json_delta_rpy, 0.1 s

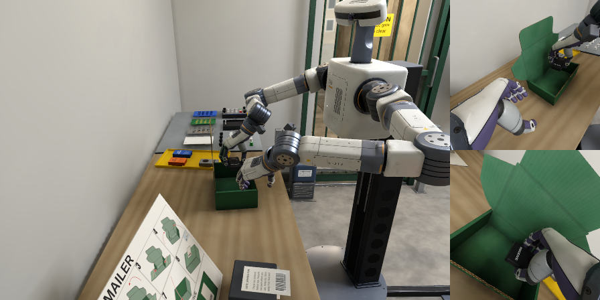R 531 21 964, 0 0 -100, 100 4 0, 43, tips 15 16 124, 21 74 125, 4 74 125, -13 74 121, -27 70 109. L 486 291 1033, -20 -37 -91, -87 49 -1, 54, tips 15 -12 124, 21 -82 126, 4 -82 126, -13 -82 121, -28 -84 109. Base. Camera 660 1113 1528, -8 -91 -42, -99 10 -3

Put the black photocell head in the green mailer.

{"right": {"position": {"x": 0.9, "y": 24.0, "z": -1.7}, "rotation": {"roll": 0.0, "pitch": 0.0, "yaw": -1.5}, "grip": 0.29}}
